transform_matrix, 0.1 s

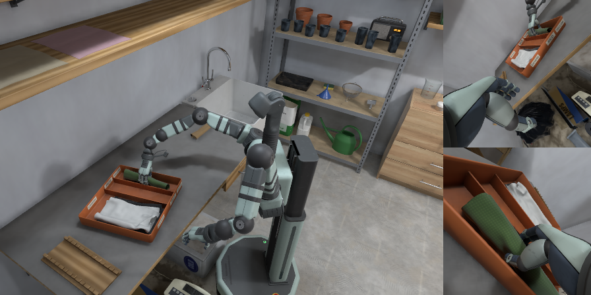R 623 -156 882, 0 1 -100, 33 95 1, 18, tips 14 26 104, 17 58 105, 3 56 105, -10 55 103. L 366 327 1018, 9 -5 -99, -88 47 -10, 60, tips 12 -3 104, 18 -75 105, 3 -76 105, -11 -76 102. Base. Camera 351 1025 2039, -7 -78 -62, -100 7 3
right matrix: -0.946 0.326 0.005 0.623 0.326 0.945 0.007 -0.156 -0.002 0.008 -1.000 0.882; gripper: 0.018; thumb: 0.014 0.026 0.104; index: 0.017 0.058 0.105; middle: 0.003 0.056 0.105; ring: -0.010 0.055 0.103
left matrix: -0.472 -0.877 0.088 0.366 -0.881 0.470 -0.051 0.327 0.003 -0.101 -0.995 1.018; gripper: 0.060; thumb: 0.012 -0.003 0.104; index: 0.018 -0.075 0.105; middle: 0.003 -0.076 0.105; ring: -0.011 -0.076 0.102
base: 0.000 0.000 0.000

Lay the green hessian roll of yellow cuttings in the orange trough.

right matrix: -0.945 0.326 0.009 0.622 0.326 0.945 0.000 -0.158 -0.009 0.003 -1.000 0.880; gripper: 0.003; thumb: 0.013 0.031 0.102; index: 0.017 0.056 0.105; middle: 0.003 0.055 0.104; ring: -0.010 0.054 0.102
left index: 0.018 -0.076 0.105
